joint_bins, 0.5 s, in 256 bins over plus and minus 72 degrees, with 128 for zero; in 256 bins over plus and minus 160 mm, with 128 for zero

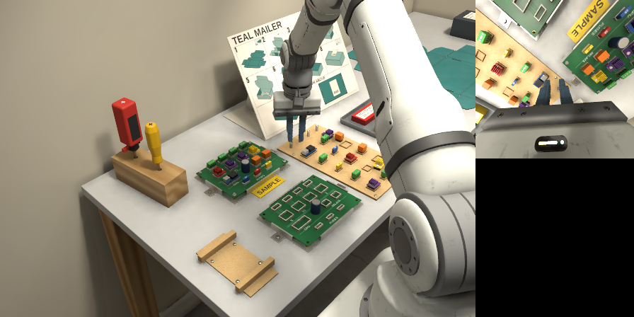R joints 35 55 82 0 43 9, 574 -359 67, -1 0 -100, 69 72 -1, 17. Torso joints 571. Base. Camera -37 409 715, 59 -55 -59, -70 -71 -4

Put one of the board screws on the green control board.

128 140 109 128 135 128 39 128 128 128 128
